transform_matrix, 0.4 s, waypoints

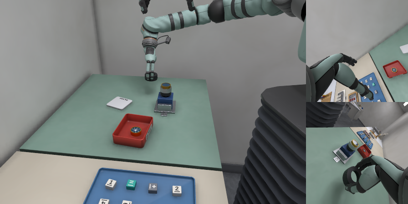R 452 -451 90, 1 0 -100, 23 97 0, 47, tips 13 9 104, 18 69 105, 3 69 105. L 462 -71 397, 0 0 -100, -100 0 0, 81, tips 13 10 103, 18 -89 104, 3 -90 105. Base. Camera 558 409 448, -11 -86 -49, -99 13 0
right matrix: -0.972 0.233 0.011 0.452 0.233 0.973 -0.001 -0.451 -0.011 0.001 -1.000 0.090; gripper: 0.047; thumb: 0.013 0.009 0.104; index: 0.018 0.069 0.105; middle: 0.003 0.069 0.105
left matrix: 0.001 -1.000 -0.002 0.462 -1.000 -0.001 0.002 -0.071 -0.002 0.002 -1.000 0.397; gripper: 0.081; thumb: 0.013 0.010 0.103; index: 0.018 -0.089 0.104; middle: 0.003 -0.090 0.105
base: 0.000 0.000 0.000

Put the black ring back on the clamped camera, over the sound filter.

right matrix: -0.954 -0.300 0.007 0.444 -0.300 0.954 0.000 -0.428 -0.006 -0.002 -1.000 0.132; gripper: 0.032; thumb: 0.014 0.026 0.102; index: 0.018 0.058 0.104; middle: 0.003 0.062 0.104
left matrix: 0.001 -1.000 -0.003 0.463 -1.000 -0.001 0.001 -0.071 -0.001 0.003 -1.000 0.397
